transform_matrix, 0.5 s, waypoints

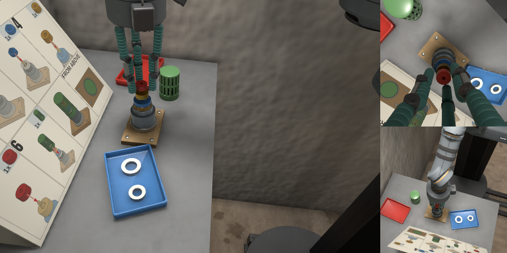R 559 -118 137, 0 0 -100, -99 13 0, 33. Base. Camera 438 353 485, 2 -71 -70, -99 -9 7
matrix: -0.126 -0.992 0.005 0.559 -0.992 0.126 -0.002 -0.118 0.002 -0.005 -1.000 0.137; gripper: 0.033
base: 0.000 0.000 0.000

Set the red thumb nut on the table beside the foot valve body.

matrix: -0.169 -0.986 0.005 0.559 -0.986 0.169 -0.002 -0.119 0.002 -0.005 -1.000 0.136; gripper: 0.013
